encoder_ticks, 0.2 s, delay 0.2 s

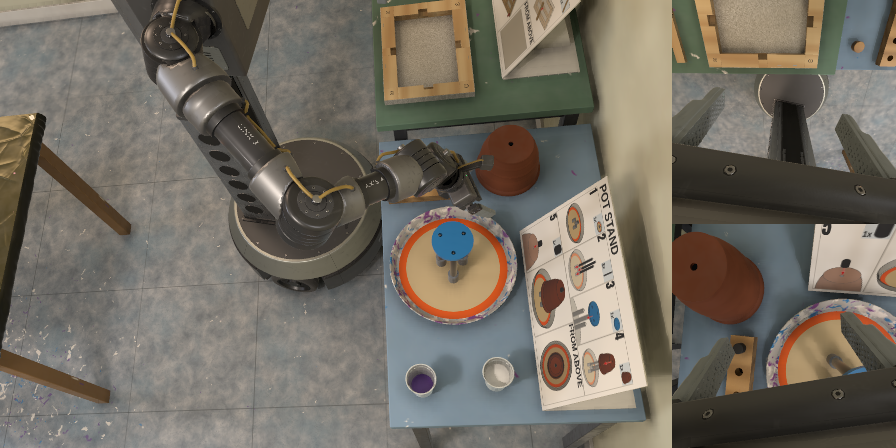R joints 72 42 -99 91 -39 -21 -81, 615 -247 206, 43 25 -87, 50 -87 0, 106. L joints 108 21 -97 138 -77 11 -152, 362 140 414, 0 0 -100, 0 -100 0, 110. Torso joints 908. Camera 660 -912 1549, -23 37 -90, 97 21 -16
2870,2528,927,3087,1601,1814,1123,106,3280,2284,946,3622,1171,2174,317,110,908

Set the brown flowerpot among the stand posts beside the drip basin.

2847,2354,935,2977,1590,1722,1245,109,3280,2284,946,3622,1172,2174,317,110,908
